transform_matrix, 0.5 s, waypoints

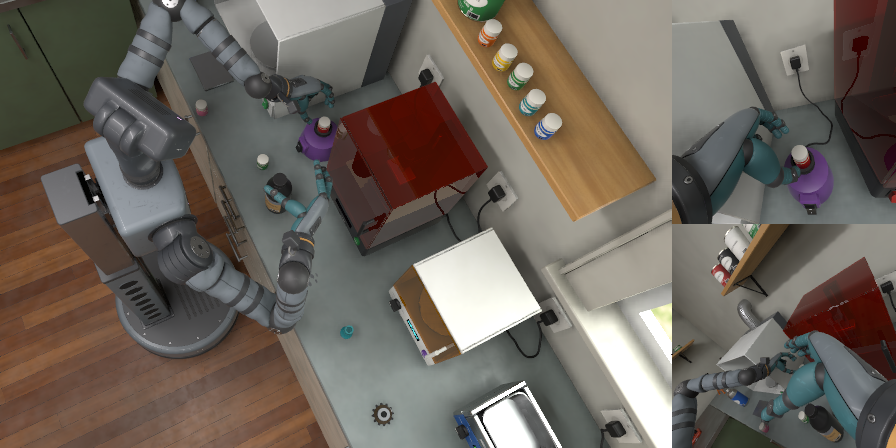R 328 -143 1238, -4 98 -21, 100 5 6, 96, tips 15 -12 123, 21 106 124, 4 106 125, -13 107 122, -28 104 102. L 525 86 1024, 28 -30 -91, -94 -29 -19, 55, tips 15 -12 124, 24 -82 125, 7 -82 125, -10 -40 66, -21 -39 60. Camera 51 -564 2347, 26 25 -93, 88 -45 13
right matrix: -0.070 0.997 -0.036 0.328 0.205 0.050 0.978 -0.143 0.976 0.061 -0.208 1.238; gripper: 0.096; thumb: 0.015 -0.012 0.123; index: 0.021 0.106 0.124; middle: 0.004 0.106 0.125; ring: -0.013 0.107 0.122; little: -0.028 0.104 0.102
left matrix: 0.209 -0.936 0.282 0.525 -0.907 -0.294 -0.302 0.086 0.366 -0.192 -0.911 1.024; gripper: 0.055; thumb: 0.015 -0.012 0.124; index: 0.024 -0.082 0.125; middle: 0.007 -0.082 0.125; ring: -0.010 -0.040 0.066; little: -0.021 -0.039 0.060

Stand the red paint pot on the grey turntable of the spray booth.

right matrix: -0.071 0.997 -0.035 0.328 0.205 0.049 0.977 -0.142 0.976 0.062 -0.208 1.239
left matrix: 0.210 -0.936 0.282 0.537 -0.907 -0.294 -0.302 0.074 0.366 -0.192 -0.911 1.000; gripper: 0.044; thumb: 0.015 -0.018 0.124; index: 0.024 -0.076 0.125; middle: 0.007 -0.077 0.125; ring: -0.010 -0.040 0.065
